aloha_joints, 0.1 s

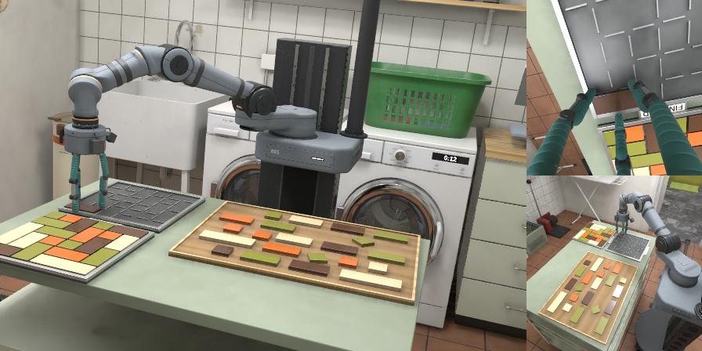R joints 36 2 62 53 -22 78 -91, 572 -402 27, -1 0 -100, -50 87 1, 68. Torso joints 704. Camera 1891 456 573, -92 -27 -27, -31 95 9
[0.633, 0.042, 1.077, 0.919, -0.387, 1.363, -1.581, 0.53, 0.704]

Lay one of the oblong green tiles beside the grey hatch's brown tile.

[0.631, 0.043, 1.054, 0.939, -0.388, 1.367, -1.581, 0.53, 0.704]
